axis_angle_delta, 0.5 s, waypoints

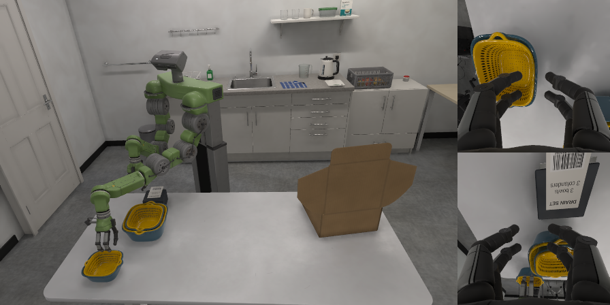R 415 40 166, 17 12 -98, -71 71 -4, 47, tips 18 -31 147, 18 31 147, -18 31 147, -18 -31 146. L 702 273 91, 18 19 -97, -69 -68 -26, 37, tips 19 26 147, 18 -27 147, -18 -29 146, -18 28 146. Base. Camera 926 1457 1102, -57 -67 -47, -74 67 -6

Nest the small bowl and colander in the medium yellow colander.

right position: 0.0 0.0 0.0; gripper: 4.7; index: 0.0 0.0 0.0; middle: 0.0 0.1 0.0; ring: 0.0 0.0 0.0
left position: 0.5 0.4 -2.9; rotation: -0.08 -0.97 -0.22 0.3; gripper: 2.0; thumb: 0.0 -1.0 0.0; index: 0.0 0.9 0.0; middle: 0.0 0.7 0.0; ring: 0.0 -0.7 0.0
base: 0.0 0.0 0.0
